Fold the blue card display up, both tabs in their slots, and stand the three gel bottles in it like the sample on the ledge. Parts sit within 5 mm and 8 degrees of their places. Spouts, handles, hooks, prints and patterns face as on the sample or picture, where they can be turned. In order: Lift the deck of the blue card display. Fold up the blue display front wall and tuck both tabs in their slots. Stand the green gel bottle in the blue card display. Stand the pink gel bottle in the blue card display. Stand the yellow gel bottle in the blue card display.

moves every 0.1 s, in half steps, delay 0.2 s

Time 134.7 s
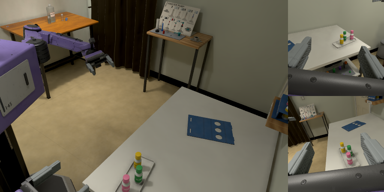C535 R460628331558507581581506442094e345624297 L457638489552507415416522451094e347625554

hold
B500500503
B500500509
B501500519
B502500530
R503500504 L501500503 B502500539
B502500547
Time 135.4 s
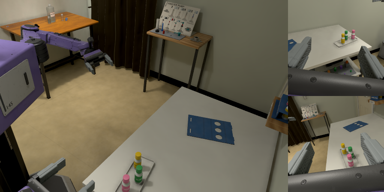C535 R464628335555507583583506445094e349624297 L455638493555507417418522448094e344625554

L498500504 B503500554
B503500561
R502500501 B503500567
B504500572
B504500576
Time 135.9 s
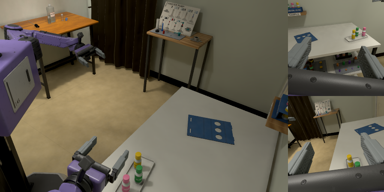C535 R483628360537507593592506462094e376623299 L442638513570507429430522432094e323625551

R501500503 B504500579
B504500581
B504500581
B504500581
B504500579
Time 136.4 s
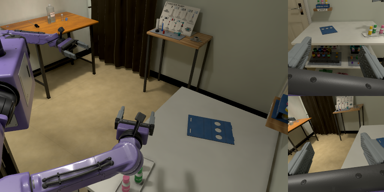C535 R501628402509507599599506491094e415623312 L417638536588507453453522415094e292625538

B504500576
B504500572
B503500567
B503500561
R499500497 B503500554
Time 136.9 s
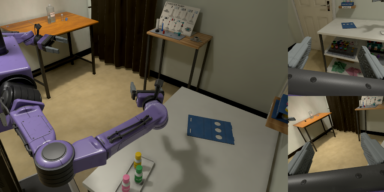C535 R505628446480507598598506519094e449623336 L387638551598507480479522405094e266625517

B503500546
B502500538
R501500498 B501500529
L501500498 B501500519
R500498496 B501500509
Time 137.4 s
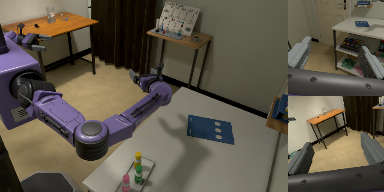C535 R502628474463507593593506537094e468623357 L366638555600507498496522403094e253625499

L503500499 B503500502
B508500500
B517500500
B525500500
B533500500
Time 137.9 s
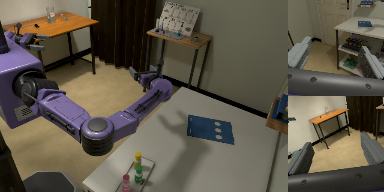C535 R502628478461507592592506539094e471624362 L365638557600507500499522403094e252625496

L504502505 B541500501
B548500501
B554500501
B559500500
B563500500
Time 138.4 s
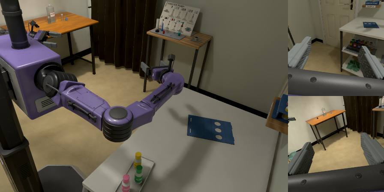C535 R517628494461507592592506539094e484624376 L380638572600507500499522403094e265625511

R502502501 B566500500
B569500500
B571500500
B571500500
B570500500
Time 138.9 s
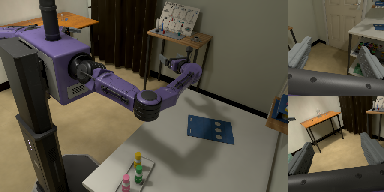C535 R541628520461507592592506539094e508624401 L404638599600507500499522403094e289625536

B568500500
B565500500
B561500500
B556500500
B551500500
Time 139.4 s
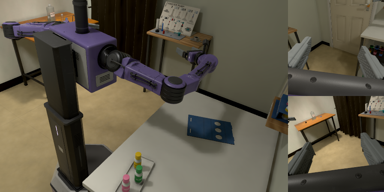C535 R567629547461507592592506539094e534624429 L430638626600507500499522402094e314625564

B545500500
B538500500
B530500500
B522500500
B514500500
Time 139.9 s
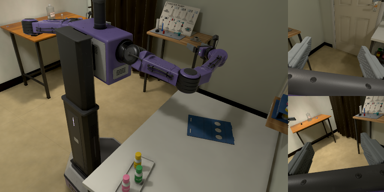C535 R584629566461507592592506539094e552624448 L447638645600507500499522402094e332625583

hold
B501500496
B500500489
B500500482
B500500475
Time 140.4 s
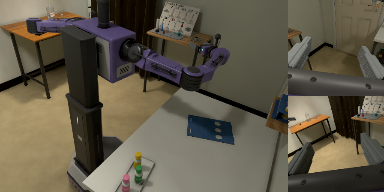C535 R587628568461507592592506539094e556624453 L450638648600507500498522403094e337625588

R503500499 L504500500 B501500468
B501500462
B501500456
R501500498 B501500450
B502500445
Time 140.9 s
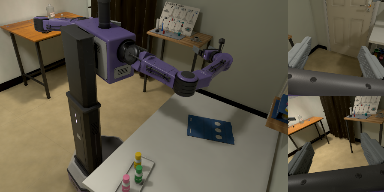C535 R591628552472507596596506528094e548624442 L465638646599507488487522403094e344625599

R501500498 B502500440
B502500435
B502500430
B502500427
L501500498 B502500423
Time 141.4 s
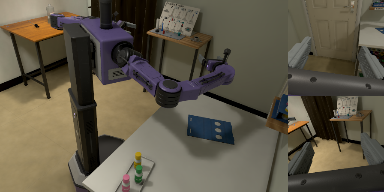C535 R594628518494507600600506506094e528624422 L491638639594507466466522409094e362625619

B502500421
R498500499 B502500418
B502500417
R498500499 B503500416
B503500416
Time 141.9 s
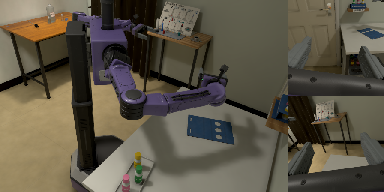C535 R585628475524507597597506476094e495624402 L523638620580507440440522423094e393625639

B502500415
B502500416
B502500418
B503500420
B502500422
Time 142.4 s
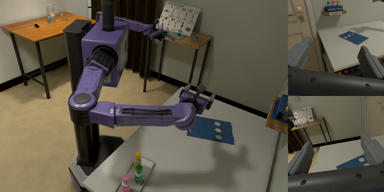C535 R562628433553507585585506447094e454624393 L549638591557507418419522445094e432625650

B502500425
B502500429
B502500434
B502500438
R502500501 B502500443
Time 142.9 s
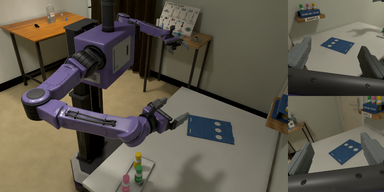C535 R532628404574507566566506425094e416624396 L564638559532507405407522470094e468625648

L501500503 B502500449
B501500455
B501500461
B501500467
R502500501 B501500474
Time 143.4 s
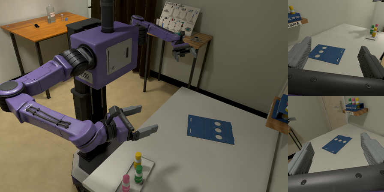C535 R507628389586507551550506414094e390624405 L568638535513507401403522489094e493625641

B500500481
B500500488
R502498501 L498500504
hold
R502500501 L501500503
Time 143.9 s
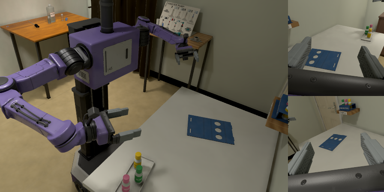C535 R496628385590507544543506410094e379624410 L569638526505507400403522497094e503625636

hold
hold
hold
R513502500503502506460 L506504489500498504500
R533504501511502513460 L514512473501494512500
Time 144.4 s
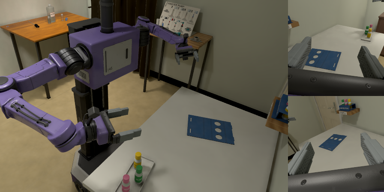C535 R497628385590507544543506410094e379624410 L569638526505507400403522497094e503625636

R571508503526506523460 L530524446502488522500
R604512504543512529476 L547538419504480531500
R640514508565520532500 L564556391509472539500
R663518513585528531500 L576570372514462543500
R669522518601534528500 L580580364521456542500
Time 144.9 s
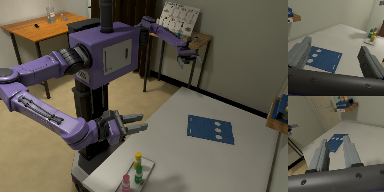C535 R508629386590511542538526411030e386612406 L574642517511509401401510489094e512624635

R662524522611538524500 L584584361524450540500
R647526525617538523500 L581590362531446536500
R633526526619536522500 L577598364536440535500
R617528532621534523500 L575608370543434534500
R604528534621530523500 L571610377548428534500
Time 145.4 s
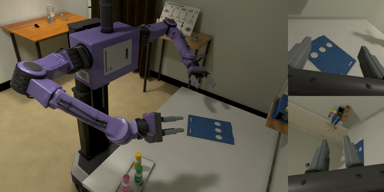C535 R541633390597504526510585449030e411602400 L592658489537530412410486458094e548621619

R591530538623528524500 L567608388550422533500
R578532541622524525500 L559600400550418533500e561526261
R565532545622520525500 L546586420543422529500
R556532549621516527500 L531568440536428526500
R546534554622512530500 L518546462527444518500
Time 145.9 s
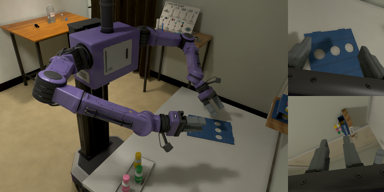C535 R562639397599507509491594532030e427608398 L607681465561565454448490415094e572629578

R539532559618508528500e530564498 L509528478517460511500
R529530556608504527500e517598498 L506514489508478506500e490504450
R518524548594502522500 Le495502475
R513520540584500521500 L501500498502496501500
R507524547590496522500
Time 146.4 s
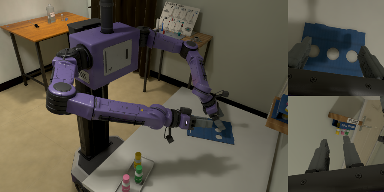C535 R571646409597519513481535591030e435618398 L611689458563576486478500402094e572631549

R506526557602492524500
R500528565615488526500
R496526568618486528500
R491524570619482526500
R486520570619478524500
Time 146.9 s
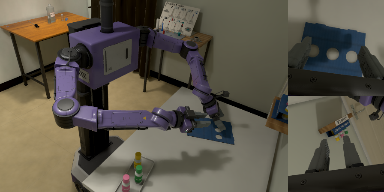C535 R572652420593520532477463590030e437635400 L611689458563577487479500402094e571631548

R482518565611476520500e507588538
R479514557598476515500e506582539
R482510543575482512500
R487506529553486507500
R493504517529492504500
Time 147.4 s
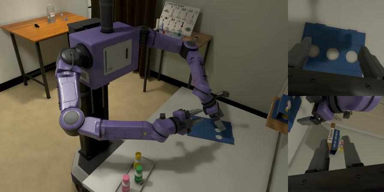C535 R569656433584500555479408532030e439652406 L611689458563577487479500402094e571631548

hold
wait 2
R500500500500500500500
hold
L499506502
L499516502
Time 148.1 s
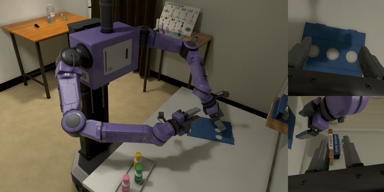C535 R568657436581492558480403514030e439658409 L611689458563577487479500402094e571631548

L496530503
L496546503
L496552503500502500500
L497550501
L498540499
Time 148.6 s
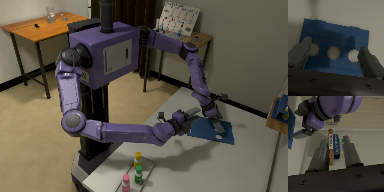C535 R568657436581492558480403514030e440658409 L611694459563577487479500402094e571633548

L500526500
L495516502500500504500
L487506504502500513500
L471506508505500525500
L453508512509500539500
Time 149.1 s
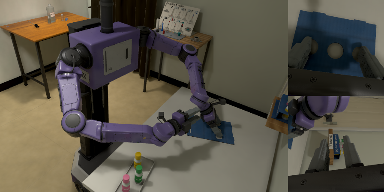C535 R568657436581492558480403514030e440658409 L610701459562577486478500402094e570636547

L439508513510500550500
L429510515513500557500
L425512515513500561500
L425512515513500561500
L429512515512500556500
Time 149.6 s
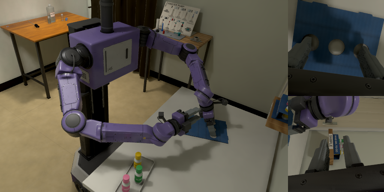C535 R568657436581492558480403514030e440658409 L601702461537593492478500402094e571635548

L442512512510498546500
L457510509507498531500
L472508506504498518500
hold
hold
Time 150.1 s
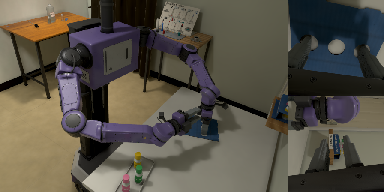C535 R568657436581492558480403514030e440658409 L590703463506600499478500402094e570635546

L495506502501500503486
hold
hold
R500500500
L500506500499500502494
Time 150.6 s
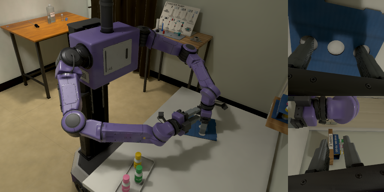C535 R568657436581492558480403514030e440658409 L588703464504600499478500402084e570635545

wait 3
L500504500
L500502500
R504500505 L500496500
R511502513 L500486500500502500500
R523506525 L500468504497508496500
R533516535 L499448511494518490500
R539534545 L497440519490528484500
R544554550 L493438526490534481500
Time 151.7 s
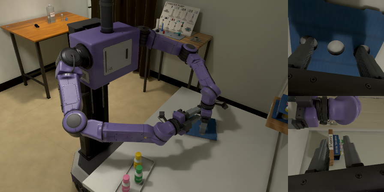C535 R569657437581492558480403514030e441658410 L588701464504600499477500403084e570634546

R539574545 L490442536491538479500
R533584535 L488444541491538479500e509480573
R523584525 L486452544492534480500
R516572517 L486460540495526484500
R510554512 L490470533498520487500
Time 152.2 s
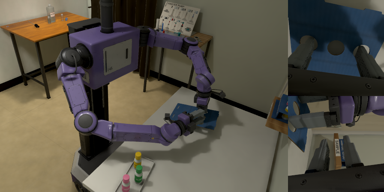C535 R578668446581492558480403514030e450663417 L587689469516598489455498411084e573628559

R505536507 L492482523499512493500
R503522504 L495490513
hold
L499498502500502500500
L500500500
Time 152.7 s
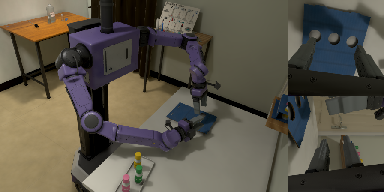C535 R580679449581492558480403514030e453667423 L585683476522596484443500418078e573626568

hold
hold
L503508499499500497514
L506520497497500496500
L512544495493498492500
L516564490490498488500
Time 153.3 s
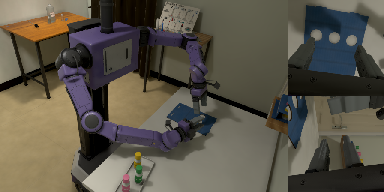C535 R580680449581492558480403514030e453667423 L585683476523596484442500419092e573626569

L517576493490498486500
L515574492490498484500
L509562496493498487500
L504546497495498493500
L501530498
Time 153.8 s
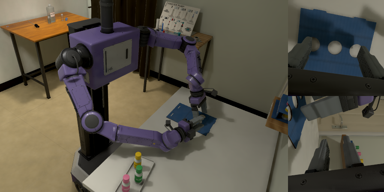C535 R580680449581492558480403514030e453667423 L588696474531593479443500418092e573631569

L500518500
L499510502503500504500
L495506504508500511500
L493506505516500522500
L486506509522500532500
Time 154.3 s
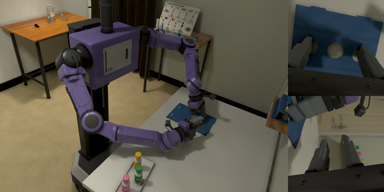C535 R580680449581492558480403514030e453667423 L588702474533592478444500417092e572634569

L483508511526500536500
L480510512525502538500
L483510511522502532500
L485508508517502524500
L490508506510500514500
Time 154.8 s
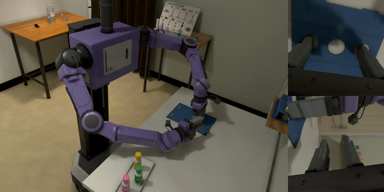C535 R580680449581492558480403514030e453667423 L586703475512599492444500417092e573632563

hold
hold
L496506503501500503488
hold
hold
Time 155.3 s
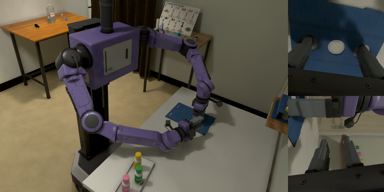C535 R580680449581492558480403514030e453667423 L585703476503600498444500417092e573632559

hold
hold
L497506501500500500495
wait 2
L499502502
L499500502
L499490502
L499476502498500499500
L501444498492500489500e503484520
L500416496484500478500
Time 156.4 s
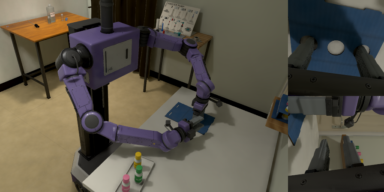C535 R580680449581492558480403514030e453667423 L585702476503600498443500418084e573632559

L498406495481502472500
L499414497481502472500
L498436499486502479500
L499458497490500486500
L499478497
